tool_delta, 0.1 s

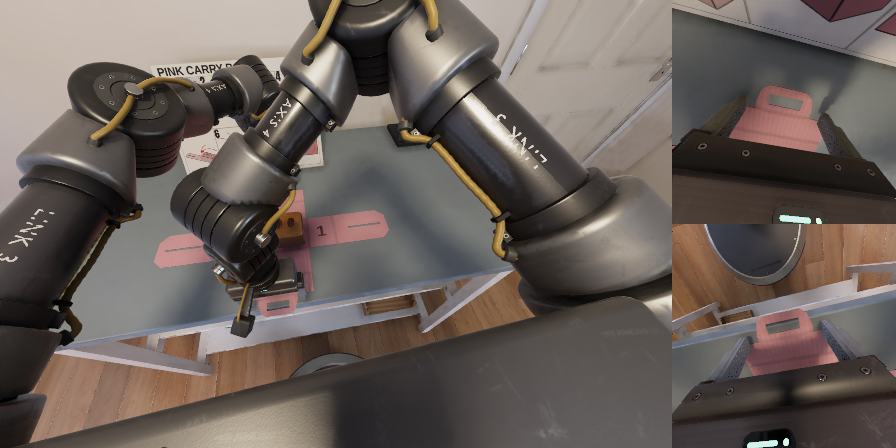R -125 479 164, 0 100 0, -99 0 -16, 100. L -181 479 503, 0 100 0, 99 0 16, 100. Camera 507, 0 80 59, 100 0 0

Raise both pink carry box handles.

R500501503500500500500 L500499503499500500500
